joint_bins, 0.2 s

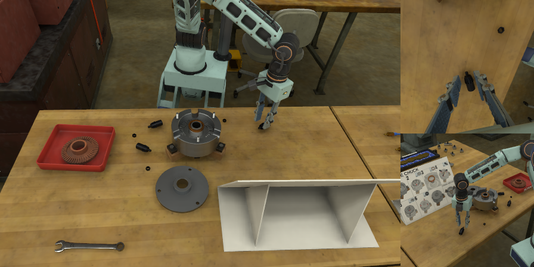R joints 5 34 67 107 -36 64 122, 346 321 925, 0 -1 -100, -73 -69 1, 34. Torso joints 274. Base. Camera 1079 175 1583, -68 -7 -73, -16 99 6

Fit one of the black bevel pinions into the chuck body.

127 128 127 128 127 127 129 63 128 128 128 128
